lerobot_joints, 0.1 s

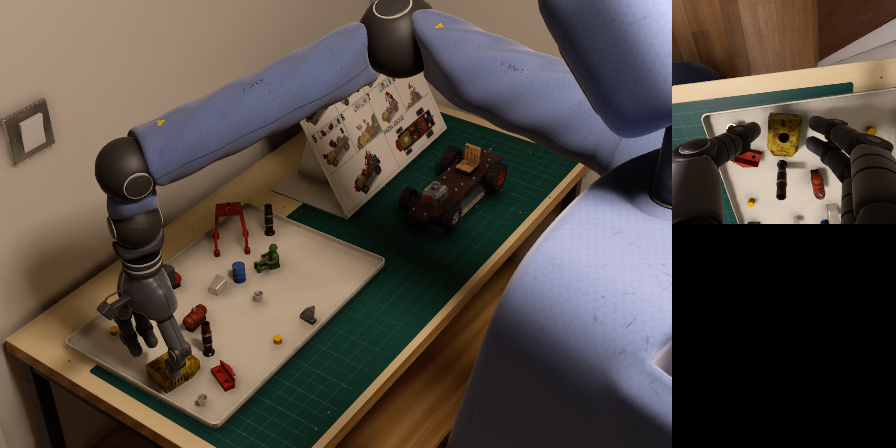R joints 93 1 -108 81 -73 6 165, 762 182 68, -1 0 -100, 100 10 -1, 61, tips 0 -42 177, 15 41 178, -15 41 178. Torso joints 785. Base. Camera -299 648 1151, 63 -50 -59, -62 -78 -1
{"j1.pos": 92.6, "j2.pos": 0.7, "j3.pos": -108.2, "j4.pos": 80.6, "j5.pos": -72.6, "j6.pos": 5.6, "j7.pos": 164.7, "grip.pos": 40, "thumb_x.pos": 0.0, "thumb_y.pos": -42.3, "thumb_z.pos": 176.6, "index_x.pos": 15.2, "index_y.pos": 41.0, "index_z.pos": 177.9, "middle_x.pos": -15.2, "middle_y.pos": 40.7, "middle_z.pos": 178.3, "t1.pos": 784.8, "forward.pos": 0.0, "left.pos": 0.0, "turn_left.pos": 0.0}

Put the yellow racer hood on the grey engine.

{"j1.pos": 91.9, "j2.pos": 0.7, "j3.pos": -108.4, "j4.pos": 80.1, "j5.pos": -72.3, "j6.pos": 5.2, "j7.pos": 164.8, "grip.pos": 40, "thumb_x.pos": 0.0, "thumb_y.pos": -41.9, "thumb_z.pos": 176.4, "index_x.pos": 15.2, "index_y.pos": 40.5, "index_z.pos": 178.2, "middle_x.pos": -15.2, "middle_y.pos": 40.6, "middle_z.pos": 177.8, "t1.pos": 784.8, "forward.pos": 0.0, "left.pos": -0.1, "turn_left.pos": 0.0}
